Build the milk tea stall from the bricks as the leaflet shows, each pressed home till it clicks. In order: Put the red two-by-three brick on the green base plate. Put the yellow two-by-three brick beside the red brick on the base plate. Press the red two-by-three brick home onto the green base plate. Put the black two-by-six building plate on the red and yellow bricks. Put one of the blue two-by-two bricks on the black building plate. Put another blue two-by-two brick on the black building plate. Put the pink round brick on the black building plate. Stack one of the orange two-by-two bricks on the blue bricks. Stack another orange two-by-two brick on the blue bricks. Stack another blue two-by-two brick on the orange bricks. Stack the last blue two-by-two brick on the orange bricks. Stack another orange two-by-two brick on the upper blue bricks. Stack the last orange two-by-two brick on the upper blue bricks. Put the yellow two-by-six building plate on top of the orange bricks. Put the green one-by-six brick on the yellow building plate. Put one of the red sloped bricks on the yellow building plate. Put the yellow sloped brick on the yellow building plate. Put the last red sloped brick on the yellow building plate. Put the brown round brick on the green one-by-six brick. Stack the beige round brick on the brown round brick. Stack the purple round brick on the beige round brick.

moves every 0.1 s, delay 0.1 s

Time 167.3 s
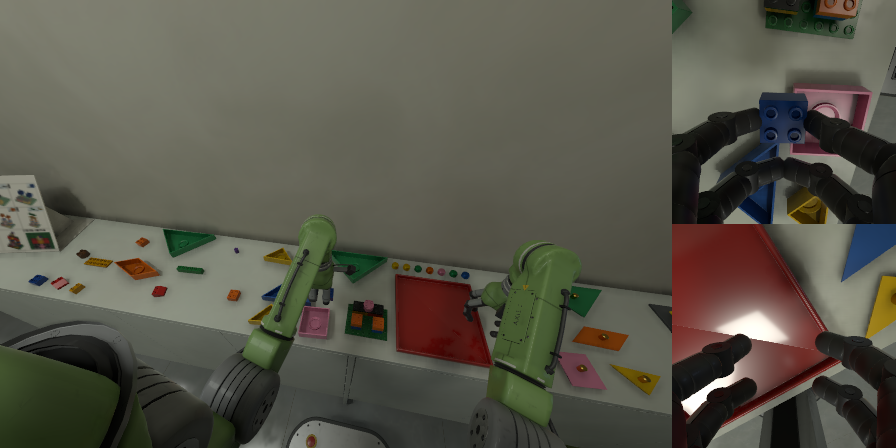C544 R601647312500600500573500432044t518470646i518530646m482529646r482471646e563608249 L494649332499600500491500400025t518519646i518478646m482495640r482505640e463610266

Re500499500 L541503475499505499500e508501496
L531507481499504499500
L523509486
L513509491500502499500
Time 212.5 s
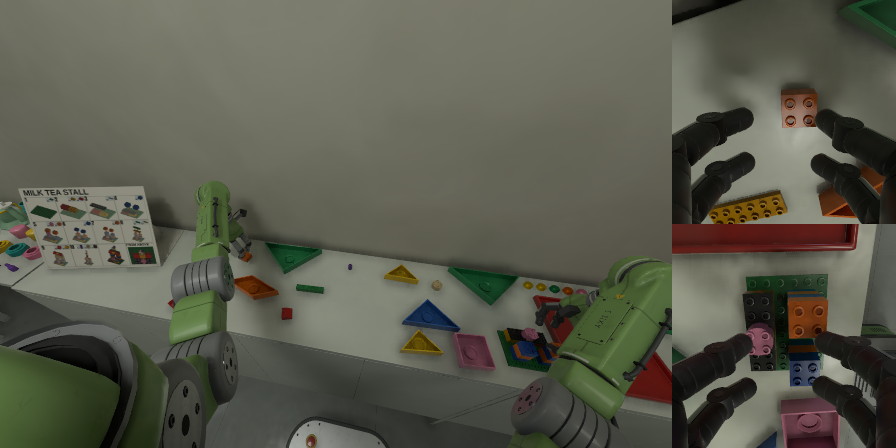C544 R640646302500600501482501402043t518471646i518530647m482529646r482471646e582604254 L410661384500600500588500453043t519529646i518471646m482470646r482529646e434599311

R501500499
L500499499
hold
hold
L502503496500498499500
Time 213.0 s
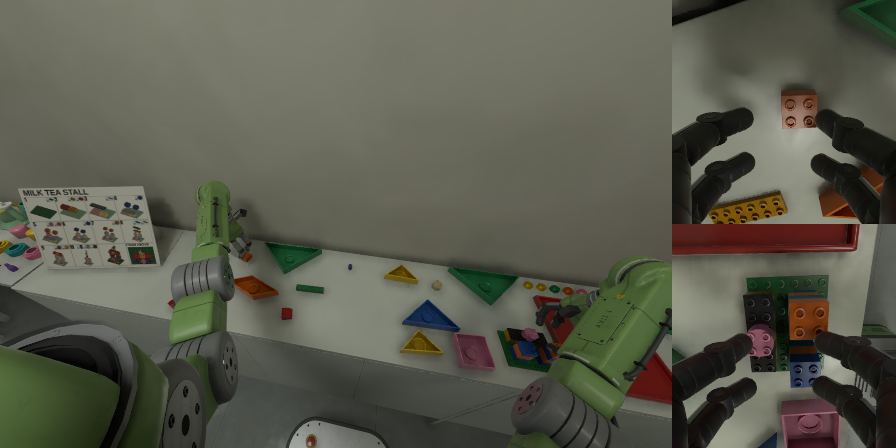C544 R640646302500600501482501402043t518471646i518530647m482529646r482471646e583604254 L410661384500600500588500453043t519529646i518471646m482470646r482529646e434599311

L505506493500497499500
L506507491500496500500
L506508491501496500500
L503511494
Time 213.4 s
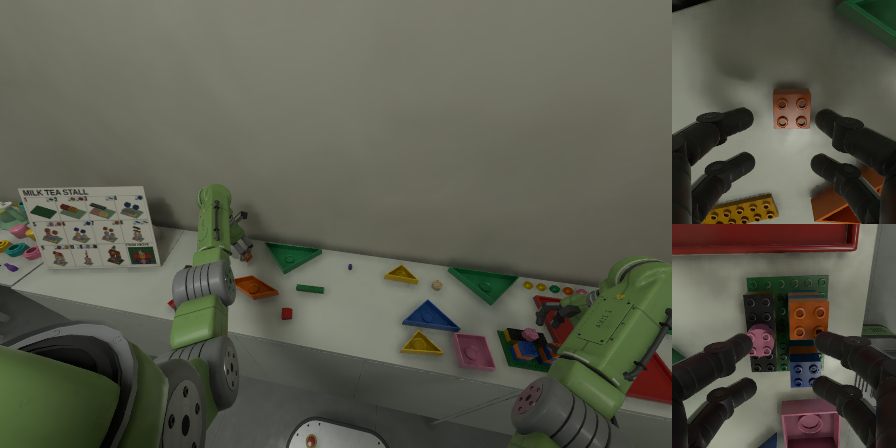C544 R640646302500600501482500402043t518471646i518530647m482529646r482471646e583604254 L412663382500600500590500456043t519529646i518471646m482470646r482529646e435601309

L501513497500499500500
L500512499
L500509499
L500505499
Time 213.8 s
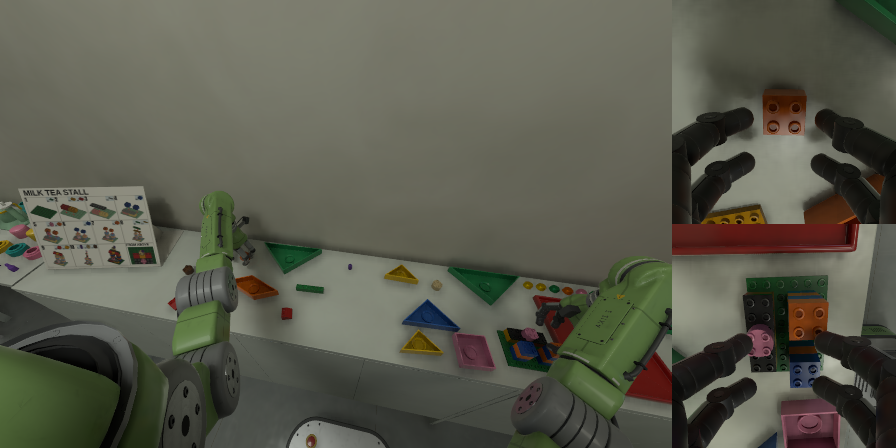C544 R640646302500600501482501402043t518471646i518530647m482529646r482471646e583604254 L413668381500600500591500458043t519529646i518471646m482470646r482529646e436603307

L500503499
hold
hold
hold
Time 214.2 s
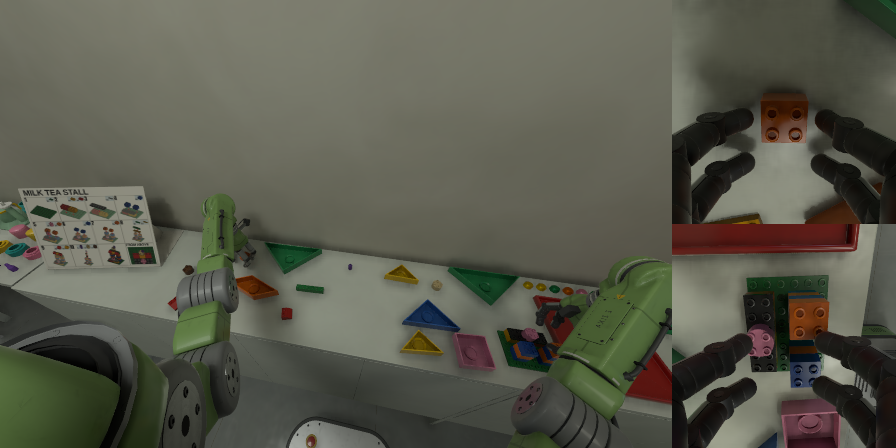C544 R640646302500600501482501402043t518471646i518530647m482529646r482471646e583604254 L413670381500600500591500458043t519529646i518471646m482470646r482529646e436604307

Lt500495500i500505500m500505500r500495500
Lt500489500i500511500m500511500r500490500
Lt500488500i500511500m500511500r500489500
Lt500493500i500511500m500511500r500490500
Lt500494497i500510496m500508497r500492497
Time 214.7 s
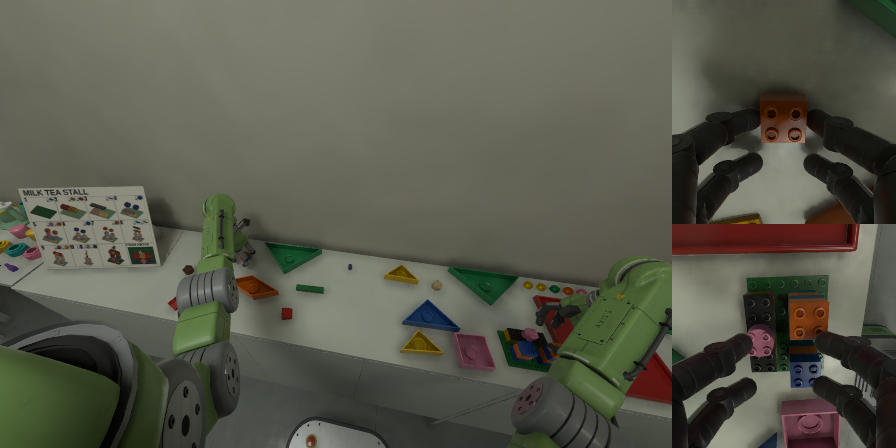C544 R640646302500600501482500402043t518471646i518530647m482529646r482471646e583604254 L413670381500600500591500458029t519521647i518477647m482478646r482521646e436604307

Lt500484492i500526488m500520490r500479490
Lt500474486i500537479m500530482r500469482
Lt500473487i500536481m500525485r500474485
Lt499471486i500538480m500521489r500479488
